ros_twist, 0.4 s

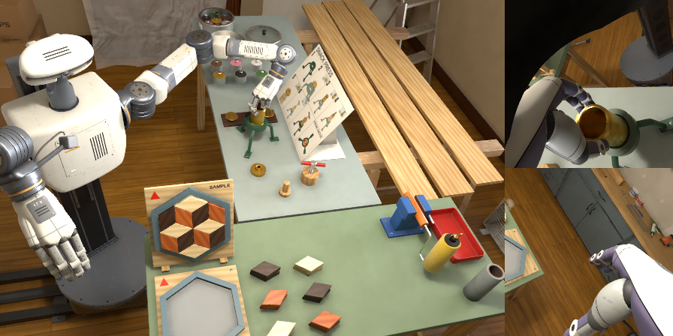R 539 -218 1281, 0 0 -100, 100 0 0, 96, tips 15 -12 123, 21 106 124, 4 106 125, -13 107 122, -28 104 102. L 228 632 984, 1 0 -100, -12 99 0, 45, tips 19 -14 124, 24 -76 125, 5 -72 125, -10 -42 56, -22 -42 51. Base. Camera 1053 -301 2032, -44 50 -75, 68 73 9

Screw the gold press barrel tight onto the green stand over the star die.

right_twist: {linear: {x: 0.000, y: 0.000, z: 0.000}, angular: {x: 0.00, y: 0.00, z: 0.00}}
right_gripper: {position: 0.096}
right_thumb: {thumb_x: 0.000, thumb_y: 0.000, thumb_z: 0.000}
right_index: {index_x: 0.000, index_y: 0.000, index_z: 0.000}
right_middle: {middle_x: 0.000, middle_y: 0.000, middle_z: 0.000}
right_ring: {ring_x: 0.000, ring_y: 0.000, ring_z: 0.000}
right_little: {little_x: 0.000, little_y: 0.000, little_z: 0.000}
left_twist: {linear: {x: -0.002, y: -0.003, z: -0.002}, angular: {x: 0.00, y: 0.02, z: -0.88}}
left_gripper: {position: 0.030}
left_thumb: {thumb_x: -0.006, thumb_y: -0.001, thumb_z: -0.002}
left_index: {index_x: 0.000, index_y: 0.000, index_z: 0.000}
left_middle: {middle_x: 0.000, middle_y: 0.000, middle_z: 0.000}
left_ring: {ring_x: 0.000, ring_y: -0.004, ring_z: -0.004}
left_little: {little_x: -0.002, little_y: -0.002, little_z: -0.004}
cmd_vel: {linear: {x: 0.000, y: 0.000}, angular: {z: 0.000}}
